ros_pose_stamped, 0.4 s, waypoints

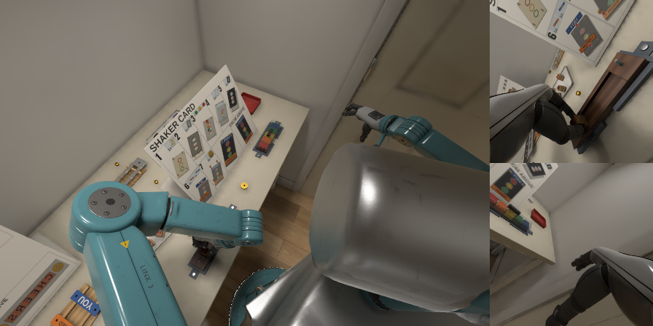R 398 -522 931, 29 -25 -92, 95 -7 32, 96, tips 15 -12 123, 21 106 124, 4 106 125. L 331 144 840, -21 32 -93, -86 -52 1, 6, tips 16 -31 124, 16 -61 125, 7 -45 63. Base. Camera 167 146 1528, 43 -33 -84, -55 -83 4
right_pose: {position: {x: 0.3983, y: -0.5221, z: 0.9306}, orientation: {x: 0.731, y: 0.654, z: 0.025, w: 0.195}}
right_gripper: {position: 0.0960}
right_thumb: {thumb_x: 0.0151, thumb_y: -0.0120, thumb_z: 0.1231}
right_index: {index_x: 0.0212, index_y: 0.1057, index_z: 0.1242}
right_middle: {middle_x: 0.0041, middle_y: 0.1064, middle_z: 0.1253}
left_pose: {position: {x: 0.3308, y: 0.1442, z: 0.8404}, orientation: {x: -0.854, y: 0.484, z: 0.170, w: 0.088}}
left_gripper: {position: 0.0064}
left_thumb: {thumb_x: 0.0159, thumb_y: -0.0314, thumb_z: 0.1240}
left_index: {index_x: 0.0157, index_y: -0.0608, index_z: 0.1253}
left_middle: {middle_x: 0.0068, middle_y: -0.0449, middle_z: 0.0631}
base: {forward: 0.0000, left: 0.0000, turn_left: 0.000}

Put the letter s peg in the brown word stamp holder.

right_pose: {position: {x: 0.3983, y: -0.5219, z: 0.9308}, orientation: {x: 0.731, y: 0.654, z: 0.025, w: 0.195}}
right_thumb: {thumb_x: 0.0150, thumb_y: -0.0120, thumb_z: 0.1231}
right_index: {index_x: 0.0212, index_y: 0.1056, index_z: 0.1243}
right_middle: {middle_x: 0.0040, middle_y: 0.1063, middle_z: 0.1253}
left_pose: {position: {x: 0.3307, y: 0.1443, z: 0.8385}, orientation: {x: -0.854, y: 0.484, z: 0.170, w: 0.088}}
left_gripper: {position: 0.0000}
left_thumb: {thumb_x: 0.0173, thumb_y: -0.0431, thumb_z: 0.1205}
left_index: {index_x: 0.0170, index_y: -0.0492, index_z: 0.1223}
left_middle: {middle_x: 0.0067, middle_y: -0.0450, middle_z: 0.0631}
base: {forward: 0.0000, left: -0.0001, turn_left: 0.000}
